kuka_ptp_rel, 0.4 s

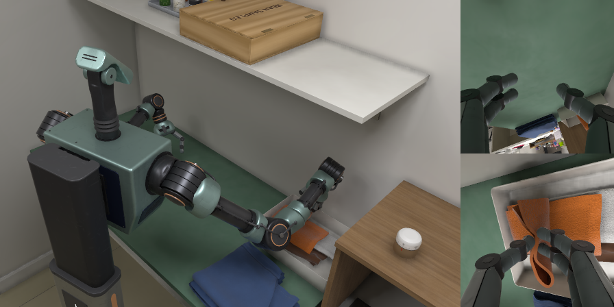R joints 30 39 75 55 -100 105, 562 -440 144, 17 30 -94, -31 -89 -34, 2, tips 0 -12 147, 12 8 148, -12 7 148. L joints 39 8 66 39 -111 143, 584 186 122, -11 -50 -86, 73 -62 27, 51, tips 0 34 145, 12 -33 147, -12 -34 147. Torso joints 724. Base. Camera -666 -780 1243, 71 39 -58, 51 -86 4

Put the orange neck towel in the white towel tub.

R: PTP_REL {A1 0.07, A2 0.27, A3 -1.55, A4 0.47, A5 0.43, A6 -1.07}
R: GRIP(0.0)
L: GRIP(51.1)
